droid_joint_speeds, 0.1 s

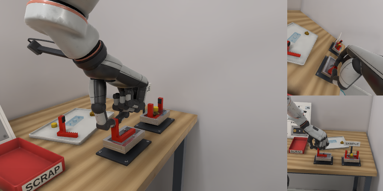R joints -9 10 114 -65 77 91, 549 -69 84, -3 -4 -100, 14 -99 3, 1, tips 24 49 154, 26 80 156, 9 64 89, -14 60 80, -31 59 73. Torso joints 463. Camera 203 238 299, 62 -73 -28, -76 -65 0

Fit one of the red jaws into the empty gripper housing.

[0.00, 0.02, 0.02, 0.00, -0.04, 0.04, 1.00, 0.000, 0.000, 0.000, 0.000, 0.000, 0.000, 0.000, 0.000, 0.000, 0.000, 0.000, 0.000, 0.000, 0.000, 0.000, 0.000]
